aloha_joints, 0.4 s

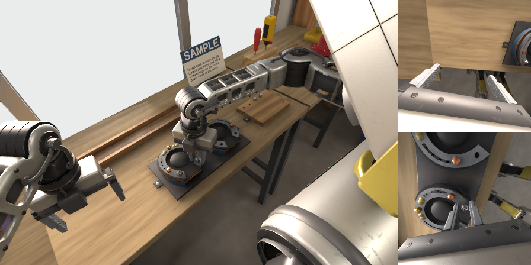R joints 87 4 -92 87 -93 87 -40, 406 58 69, 0 0 -100, -85 -53 0, 22. L joints 98 78 -85 117 -83 100 -142, 361 343 167, 0 0 -100, -3 -100 0, 110. Torso joints 405. Base. Camera 62 246 582, 60 -35 -72, -56 -83 -6
[1.710, 1.358, -1.491, 2.038, -1.443, 1.753, -2.480, 1.00, 1.514, 0.078, -1.606, 1.512, -1.624, 1.525, -0.694, 0.20, 0.405, 0.000, 0.000, 0.000]

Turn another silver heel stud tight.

[1.710, 1.358, -1.491, 2.038, -1.443, 1.753, -2.480, 1.00, 1.524, 0.077, -1.617, 1.511, -1.612, 1.517, -1.559, 0.20, 0.405, 0.000, 0.000, 0.000]
